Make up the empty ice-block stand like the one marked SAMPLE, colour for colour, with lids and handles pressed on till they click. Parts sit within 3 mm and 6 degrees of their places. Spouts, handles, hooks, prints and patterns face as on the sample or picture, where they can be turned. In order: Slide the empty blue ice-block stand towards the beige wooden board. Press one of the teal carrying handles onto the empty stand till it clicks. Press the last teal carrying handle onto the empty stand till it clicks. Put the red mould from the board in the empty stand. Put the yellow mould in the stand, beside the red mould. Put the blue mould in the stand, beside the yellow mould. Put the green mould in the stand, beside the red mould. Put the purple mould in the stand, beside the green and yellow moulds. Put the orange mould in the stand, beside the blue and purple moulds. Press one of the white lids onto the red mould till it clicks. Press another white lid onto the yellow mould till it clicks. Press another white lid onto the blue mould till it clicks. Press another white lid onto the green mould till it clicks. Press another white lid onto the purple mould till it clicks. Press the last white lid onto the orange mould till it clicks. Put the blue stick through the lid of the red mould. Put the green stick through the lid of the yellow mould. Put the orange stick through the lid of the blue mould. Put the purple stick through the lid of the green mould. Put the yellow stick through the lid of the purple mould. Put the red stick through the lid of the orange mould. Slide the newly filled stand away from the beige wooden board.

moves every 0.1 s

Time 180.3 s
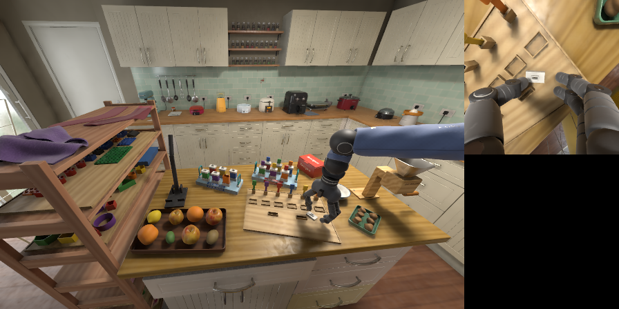C530 R595646372500600501556501417050t500463676i515535678m485535678e672525305 E495530

R499502498
hold
hold
hold
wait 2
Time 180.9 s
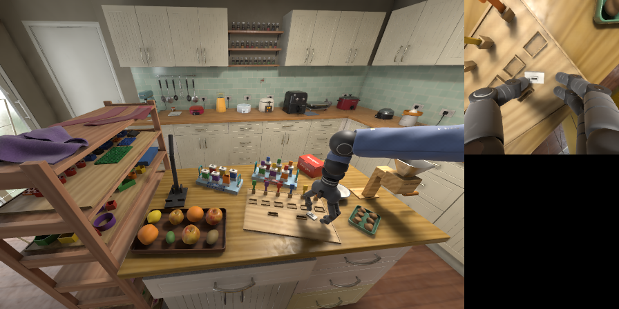C530 R595646372500600501556501417050t500463676i515535678m485535678e672526305 E495530

R498497500
hold
R499498499
hold
hold
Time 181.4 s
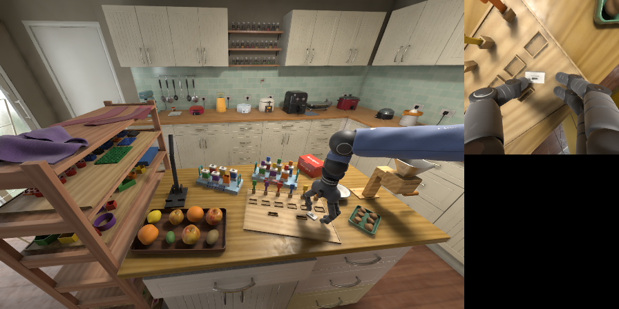C530 R595646372500600501556501417050t500463676i515535678m485535678e672526305 E495530

R500503499
R500507499501499499500
R499508499
R499506498
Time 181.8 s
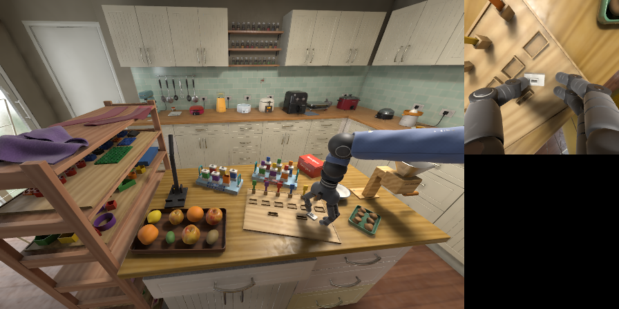C530 R595649372501600502556501417050t500463676i515535678m485535678e672527306 E495530

R502503495
R504500491
R506499488
R507499486
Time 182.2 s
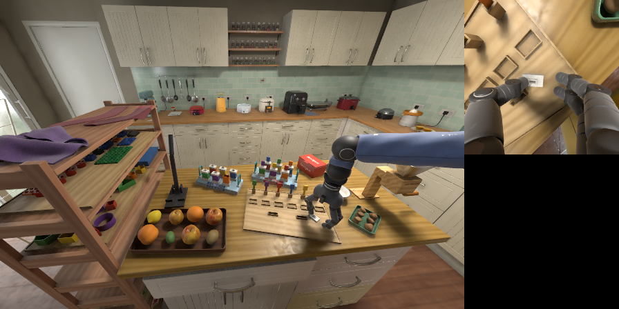C530 R597650369501600502556501417050t500463676i515535678m485535678e674529303 E495530

R507499487
R506497490
R503493494500501500500
R500489498500503500500e502498495
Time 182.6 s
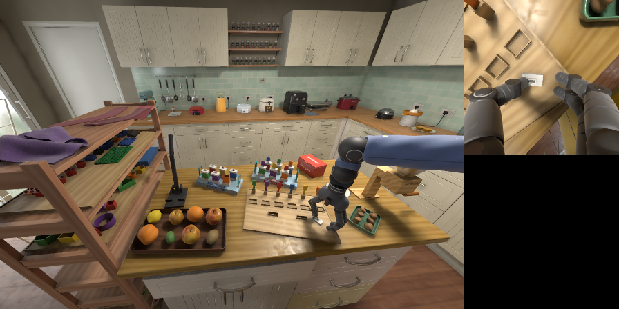C530 R600649365500600502555502417050t500463676i515535678m485535678e677531298 E495530

R498490500500512500500e499495499
R497494501499521500500
R497497502499527500500
R497497502500529500500
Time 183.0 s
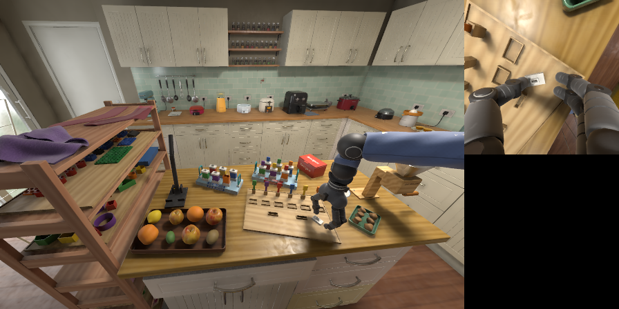C530 R599647366501600501527501404050t500463676i515535678m485535678e676530299 E495530

R498498501500530500500
R498498500500530500500e498499502
R497498501500529500500
R497497501500529500500
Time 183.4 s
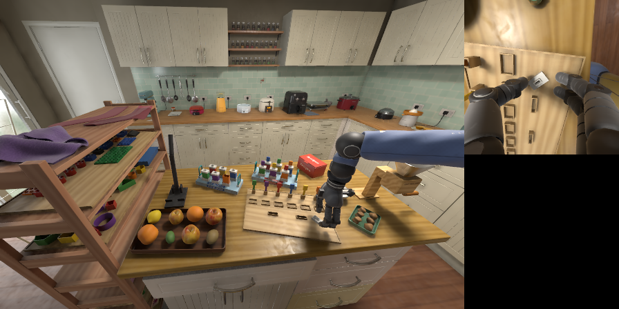C530 R598646367500600501483501401050t500463676i515535678m485535678e676529300 E495530

R498498501499530500500
R498499501500530500500
R497499501500530500500e500501501
R497498501500529500500
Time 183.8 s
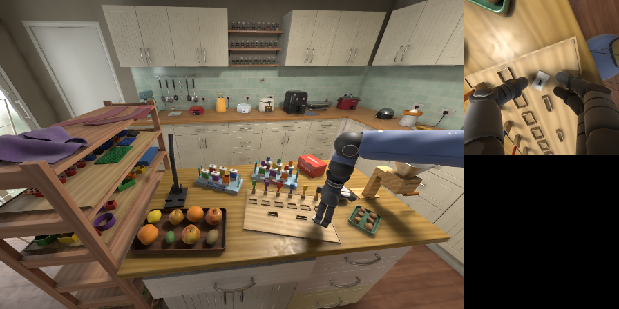C530 R598646368500600500443500418050t500463676i515535678m485535678e675530301 E495530

R497498501500528500500
R497499501500526500500
R498499501501519501500
R498499501501512500500e502501498
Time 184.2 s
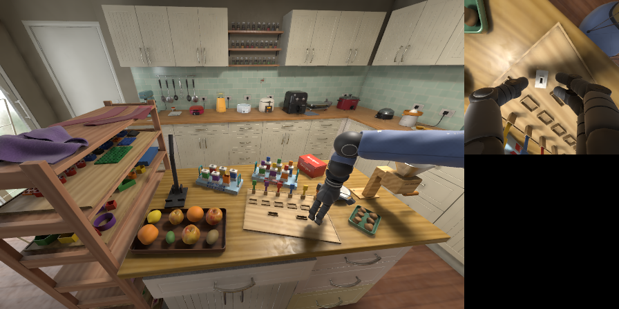C530 R597647369499600500419499441050t500463676i515535678m485535678e675531301 E495530

R498498499500506500500
R498498499
hold
hold
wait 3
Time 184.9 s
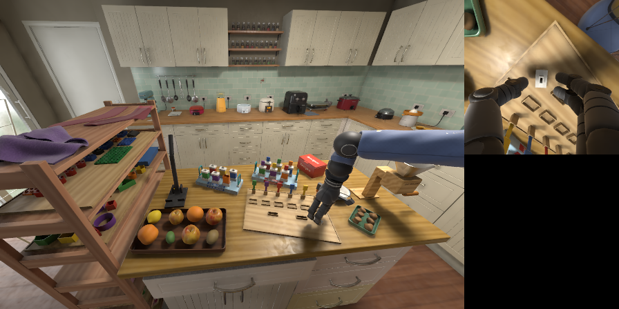C530 R597647369499600500417499444050t500463676i515535678m485535678e675530302 E495530

R500498498
hold
hold
R499499499
hold
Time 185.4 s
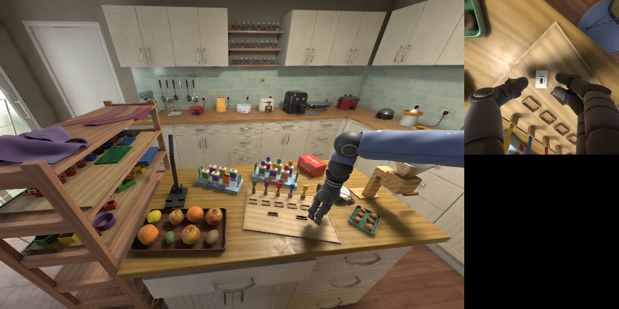C530 R597647369499600500417499444050t500463676i515535678m485535678e675530301 E495530

R498501500t500504500i500495500m500496500
R497505500
R497508500i500495500m500496500
R498510499t500504500i500495500m500496500
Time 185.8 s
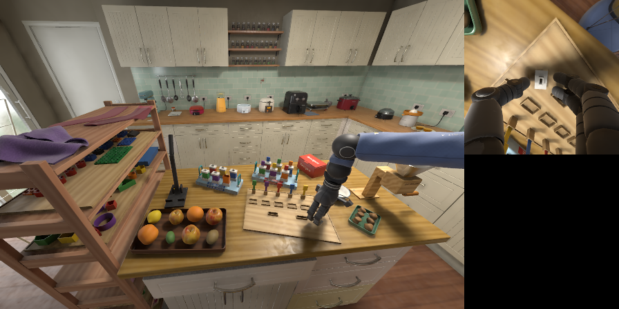C530 R596650369499600500417499444042t500467676i515531678m485531678e675531303 E495530

R499509499t500504500i500495500m500496500
R499506499i500495500m500496500
R499503499t500504500i500495500m500496500
Rt500504500i500495500m500496500
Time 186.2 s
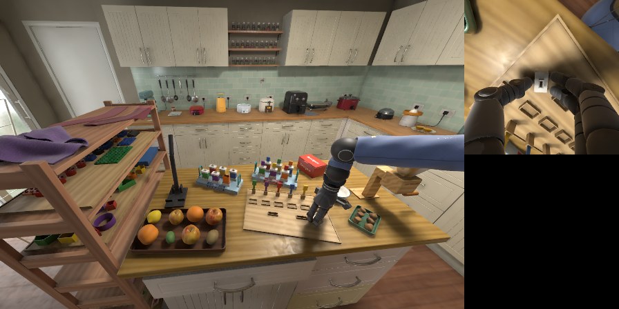C530 R597652369499600500417499444033t500471676i515525678m485527678e674532304 E495530

Ri500495500m500496500
Rt500504500i500495500m500496500
Ri500495500m500496500
Rt500504500i500495500m500496500
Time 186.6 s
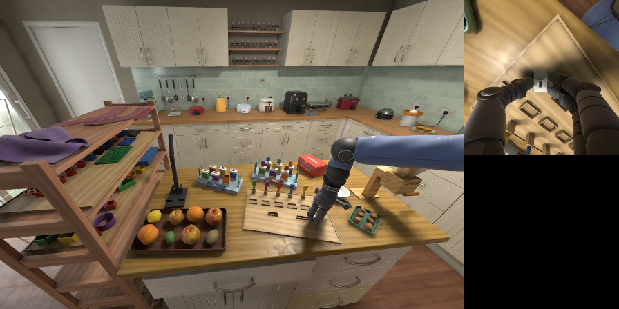C530 R597652369499600500417499444024t500474676i515520678m485522678e675533304 E495530

Ri500495500m500496500
Rt500499500i500501500m500496500
Rt500501500i500498499m500499500
Rt500504499i500496499m500499500
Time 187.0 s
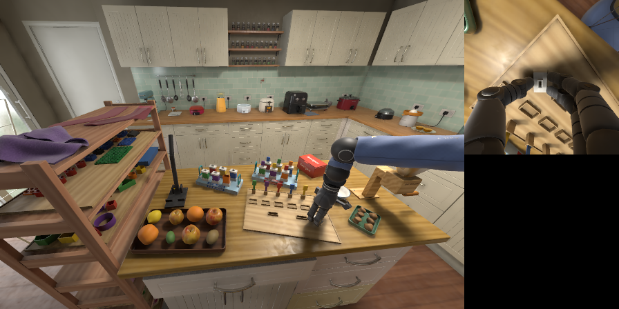C530 R597652369499600500417499444023t500474676i515519678m485520678e675533304 E495530

Rt500505499i500495499m500499499
Rm500498499
Rt500505499m500497499
hold
R499496499
R499490499
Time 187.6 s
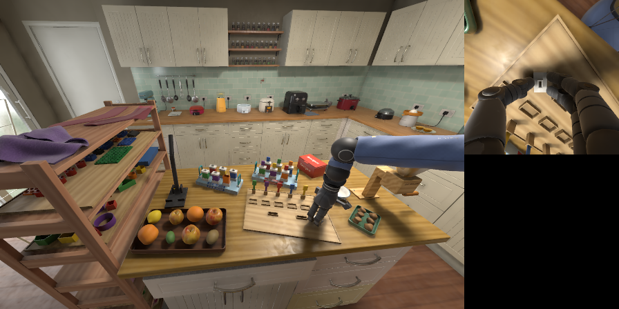C530 R597652369499600500417499444022t500475676i515518678m485520678e675532303 E495530

R495478501e499491498
R489465504e494482502
R477458510499498500500
R464459518499497500500
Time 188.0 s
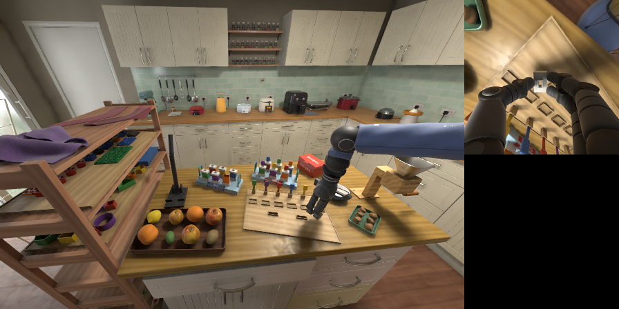C530 R592640371499600500418499443022t500475677i515518678m485520678e672525305 E495530

R454465525500495500500
R448473527500493499500e461472541
R445481528500492500500e456475543
R443485529500492500500e455480542
